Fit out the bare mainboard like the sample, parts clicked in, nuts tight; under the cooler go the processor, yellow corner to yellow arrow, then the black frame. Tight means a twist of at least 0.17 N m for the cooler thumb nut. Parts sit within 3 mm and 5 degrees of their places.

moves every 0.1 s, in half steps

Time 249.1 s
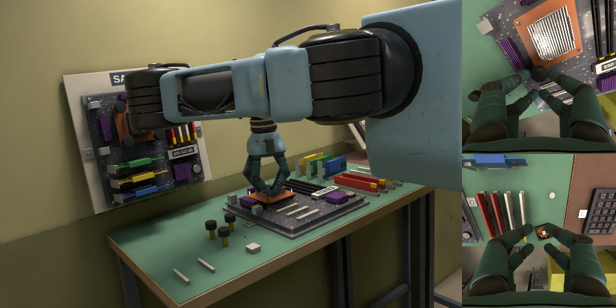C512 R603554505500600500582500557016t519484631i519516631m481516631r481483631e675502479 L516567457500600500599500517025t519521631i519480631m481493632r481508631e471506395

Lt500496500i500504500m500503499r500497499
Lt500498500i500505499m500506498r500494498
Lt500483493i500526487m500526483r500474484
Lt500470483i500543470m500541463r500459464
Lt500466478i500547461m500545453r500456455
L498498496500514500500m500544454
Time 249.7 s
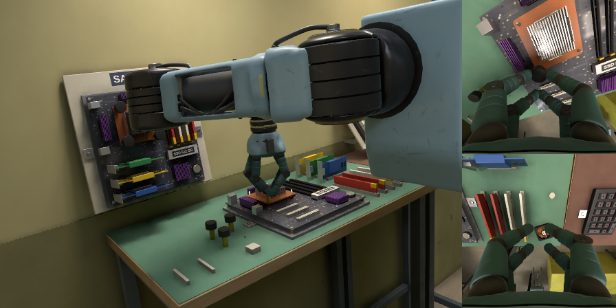C512 R603554505500600500582500557016t519484631i519516631m481516631r481483631e675502479 L516567457500600500599500517017t519516629i519483630m481496630r481505630e471506395

L493498495501538498500i500547461r500456455
L489498495501562498500m500544454
L487498498501576498500
L486498500502584501500
L486498503502586501500
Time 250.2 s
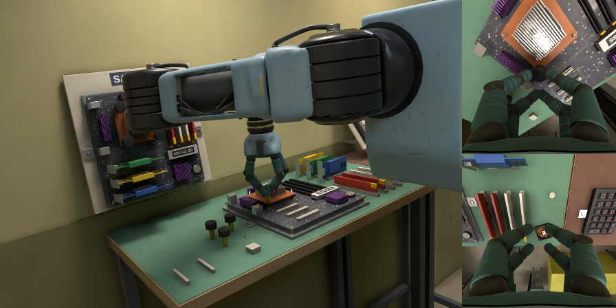C512 R603554505500600500582500557016t519484631i519516631m481516631r481483631e675502479 L514567457500600500597500475017t520516629i519483630m481496630r481505630e471506394

L487498501500572500500
L492498502500548500500
hold
hold
L496498495501504498500
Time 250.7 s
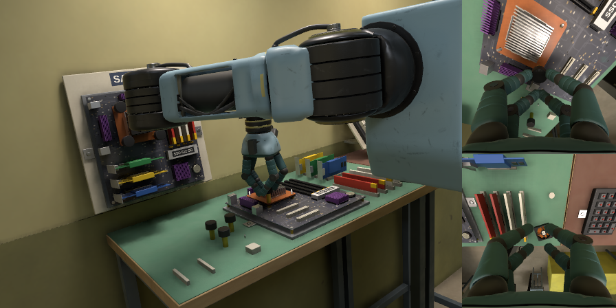C512 R603554505500600500582500557016t519484631i519516631m481516631r481483631e675502479 L513567458500600500587500450017t520516629i519484630m481496630r481505630e471506394

hold
hold
L494498498500524500500
L491498499500548500500
L489498502500570500500
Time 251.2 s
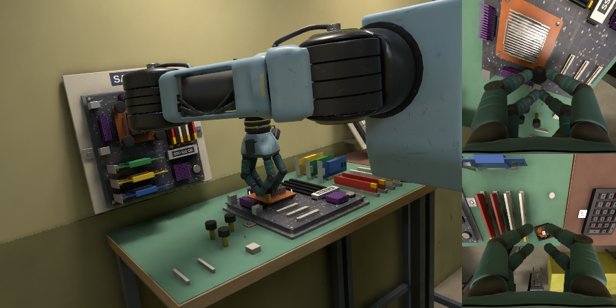C512 R603554505500600500582500557016t519484631i519516631m481516631r481483631e675502479 L512567458500600500579500439016t521516629i519484630m481496630r481505630e471506394

L489498502500574500500
L488498499500556500500t497468480i501546461
Li501545461
L490496490500514500500i500544463
hold
